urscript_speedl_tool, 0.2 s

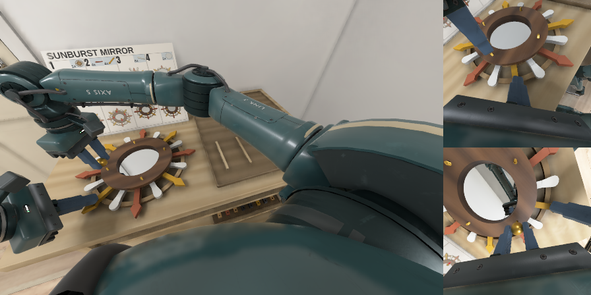R -335 316 258, -1 100 0, -8 -1 -100, 24. L -328 355 164, 33 70 63, 67 30 -68, 0. Base. Head -37 46. Camera 1191, 0 72 70, 100 0 0

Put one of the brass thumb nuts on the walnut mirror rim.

speedl(in_tool([0.000, 0.000, 0.000, 0.00, 0.00, 0.00]), a=5) # right
rq_move(255) # right
speedl(in_tool([0.001, 0.000, -0.002, 0.01, 0.01, 0.01]), a=5) # left
rq_move(254) # left
set_base([0.000, 0.000, 0.00])
set_head([0.00, 0.00])
